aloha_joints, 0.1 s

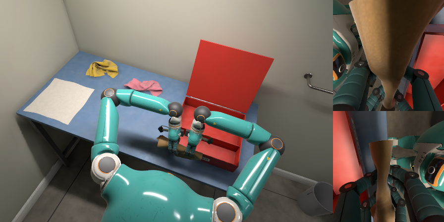R joints 118 52 -72 115 -56 92 90, 323 -52 142, -34 -1 -94, -94 -1 34, 4, tips 0 -24 144, 12 -3 145, -12 -2 146. L joints 111 54 -70 117 -60 80 85, 326 17 115, -34 -22 -91, 94 -8 -34, 0, tips 0 9 143, 12 -2 145, -12 -5 146. Torso joints 414. Base. Camera -150 -36 1053, 59 15 -79, 34 -94 7
[1.933, 0.938, -1.216, 2.044, -1.046, 1.392, 1.476, 0.00, 0.000, 0.009, 0.143, 0.012, -0.002, 0.145, -0.012, -0.005, 0.146, 2.058, 0.909, -1.250, 2.000, -0.970, 1.607, 1.562, 0.04, 0.000, -0.024, 0.144, 0.012, -0.003, 0.145, -0.012, -0.002, 0.146, 0.414, 0.000, 0.000, 0.000]

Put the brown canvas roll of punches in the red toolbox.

[1.934, 0.941, -1.214, 2.046, -1.044, 1.392, 1.477, 0.00, 0.000, -0.001, 0.139, 0.012, 0.006, 0.141, -0.012, 0.005, 0.142, 2.058, 0.908, -1.251, 2.000, -0.970, 1.607, 1.564, 0.00, 0.000, -0.016, 0.141, 0.012, -0.010, 0.142, -0.012, -0.010, 0.142, 0.414, 0.000, -0.030, 0.002]
